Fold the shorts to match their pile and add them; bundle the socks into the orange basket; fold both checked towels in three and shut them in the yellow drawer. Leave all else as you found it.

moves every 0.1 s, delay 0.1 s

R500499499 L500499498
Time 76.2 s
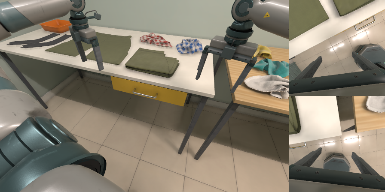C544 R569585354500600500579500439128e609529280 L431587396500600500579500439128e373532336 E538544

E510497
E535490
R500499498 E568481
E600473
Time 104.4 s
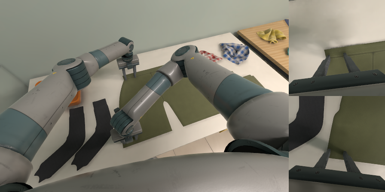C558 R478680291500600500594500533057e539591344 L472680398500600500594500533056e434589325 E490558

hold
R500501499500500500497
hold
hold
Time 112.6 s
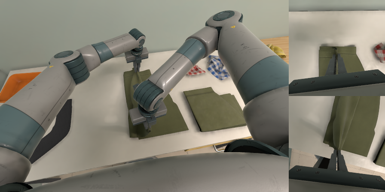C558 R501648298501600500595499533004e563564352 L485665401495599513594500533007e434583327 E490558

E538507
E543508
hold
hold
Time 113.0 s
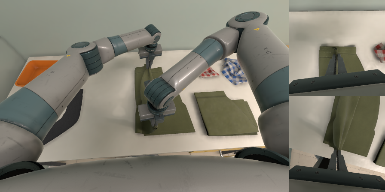C560 R511647297501600500598499518004e581564341 L510665402497599514598500518007e449582336 E499560

hold
hold
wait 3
R505500499500500501500 L500499499501500500500
R511502499499501502500 L501500498502501501500
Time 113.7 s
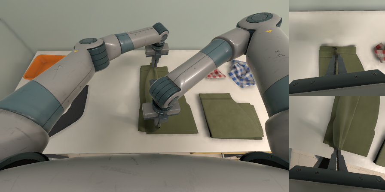C560 R512647297501600500599499516004e583564339 L514665401498599514599500516007e451582337 E500560

R520505499498501504500 L502501498503502502500
R526508500497502506500 L504501498504503503500
R532511500497502507500 L505502499504503503500
R534513501497503508500 L506503499505503504500
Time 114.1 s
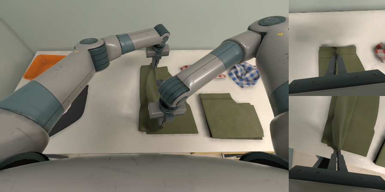C560 R520649298495600497599505514004e600566333 L515665401496598518599502514007e452583337 E500560

R535515500497503508500 L505505499505503504500
R534516500497503508500 L505505499506504504500
R533517499497503508500e562501454 L504506499505504504500
R531518499497503508500e556498454 L504506499505504504500
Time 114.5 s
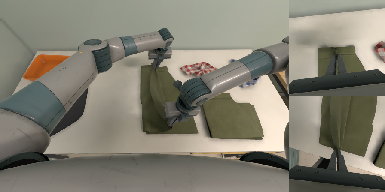C560 R531655298486599493598515511004e623568319 L516667401492597524599506510007e455584336 E500560

R529520500497503510500 L504507499505503504500
R529522500498503510500 L504507500506504504500
R528524500498503511500 L505508500505504505500
R526525500499503511500 L505509500505504505500
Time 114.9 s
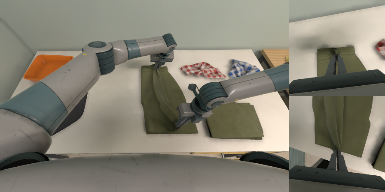C560 R541661298476597491597525507004e636568306 L518670402489595529599510507007e457585335 E500560

R523526499499503511500 L505509499505504505500
R520524499499503510500 L503509499505503504500
R515520499499503508500 L502507500504503503500
R511515499499502505500 L501505500503502502500
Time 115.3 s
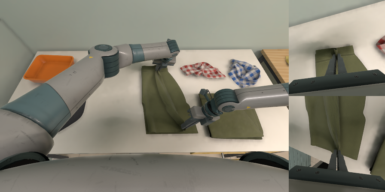C560 R550671299461592491592539503004e649569288 L520674402484592535599516502007e462587333 E500560

R506509498500501503500 L500503500
hold
hold
hold
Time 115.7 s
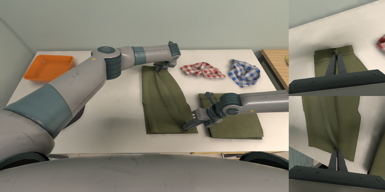C560 R552675299458590492590543502004e650569286 L521675402484591537598517501008e463588333 E500560

hold
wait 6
R499500498499500498510 L500499499
R501500498499500496511 L501500499501500499508
R502501497499500493500 L503500500501500498500
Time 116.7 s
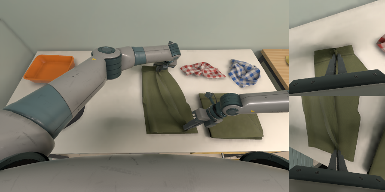C560 R553675299459591491591541501015e650569286 L521675402484591538599517501016e463588333 E500560

R503501499499500491513 L504501499501501497512
R504501499499500489500 L505500499501501496500
R506501499500500487510e487500522 L506501499502500496511
R506502499500500487500e487501522 L506500499502500496500
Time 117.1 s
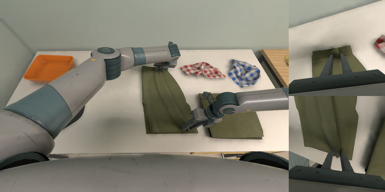C560 R554676299468594490595532501039e648570289 L522676402487591538599514501039e462588333 E500560

R506502499500500488506 L506500499502500496505
R505501499500500491500 L505500499
R503500499500500493500 L504500499501500498500
hold
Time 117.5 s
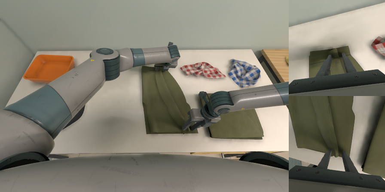C560 R557676299481598490598519501044e644571295 L525676402490591540599510501044e461589332 E500560

hold
L499498498500500499500
hold
hold
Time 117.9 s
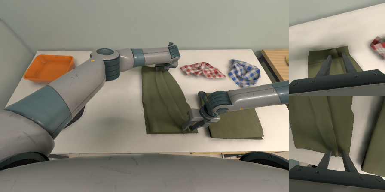C560 R557677299483598490599517501044e643571297 L525676402491591541600509501044e461590332 E500560

L499499499
hold
R499500498501500498500 L499499499500500499500
R498500498501500496500 L498498499500500497500
R497501498502500494500 L497498499499501494500
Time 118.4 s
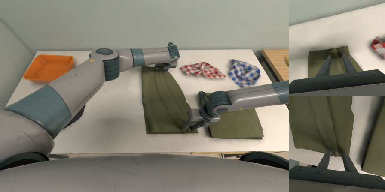C560 R557677299485598491599515501044e642572298 L525676402492591540600508501044e460590333 E500560

R497500498503500492500 L497498500499501492500
R497500499504500490500 L497499500499500491500e481501503
R499500499505500489500 L499498499499500490500
R500501500505500488500 L500498498498500490500
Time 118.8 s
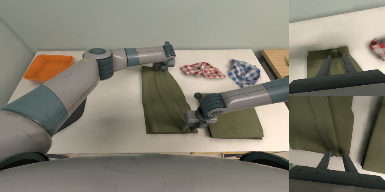C560 R557677298494600494600506501044e638574302 L525676402500592539600499501044e455590334 E500560

R501501499504500488500 L501498499498500490500
R502500499503500490500 L503499499499500491500
R505499500503500493500 L504499499499500493500
R510499499 L510499499
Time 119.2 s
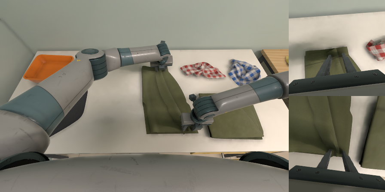C560 R558677298507600499600493501044e630578309 L526676402511592538599487501044e448591334 E500560

R515500499501500498500 L515499499
R520500499 L520499499
R522500499 L521499500
R520500498 L520499501
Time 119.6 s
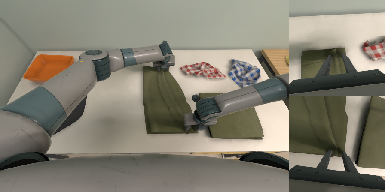C560 R564678299509600500600491501045e635577305 L532676403513592537599486501044e454592333 E500560

R518500498 L518499501
R517499498 L518499500
R517499499 L517499500
R517499499e516496480 L517499500
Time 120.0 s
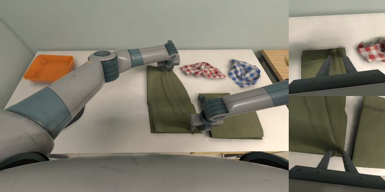C560 R570678298509600500600491501045e640574300 L539676403513592537599486501044e462592332 E500560

R517500498e515498479 L517499500
R516500498e514498480 L516499499
R514500498 L515499499
R511500499 L511499499
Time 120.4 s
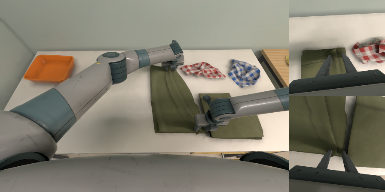C560 R575678298509600500600491501044e644573294 L544676403512592537599486501044e468591330 E500560

R508500499 L508499500
hold
R502499500 L502499499
hold
